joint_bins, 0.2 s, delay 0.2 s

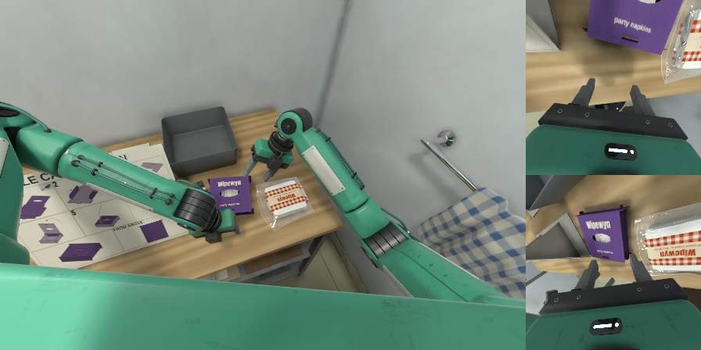R joints 37 6 -40 94 58 -102 43, 527 57 140, -19 47 -86, 17 -85 -50, 60. L joints 82 41 -123 134 46 -63 118, 364 139 69, 15 -13 -98, 21 -97 16, 67. Torso joints 735. Base. Camera 128 7 697, 58 4 -81, 8 -100 0

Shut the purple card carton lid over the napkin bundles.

done
